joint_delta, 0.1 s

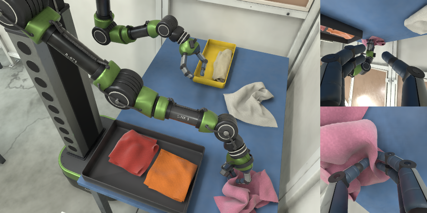R joints -5 42 42 -30 -47 -136, 783 -208 23, 10 -4 -99, -90 43 -10, 8, tips 0 -15 145, 12 11 147, -12 11 147. L joints -2 -14 130 3 -51 -117, 524 113 173, 52 -63 -57, 77 63 0, 30, tips 0 24 146, 12 -23 146, -12 -23 147. Torso joints 619. Base. Camera 687 -691 892, -25 61 -75, 93 38 0

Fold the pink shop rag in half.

R500500500500500500492t500504500i500495500m500495500 L500500500500500500501t500500500i500500500m500500500 B500500500
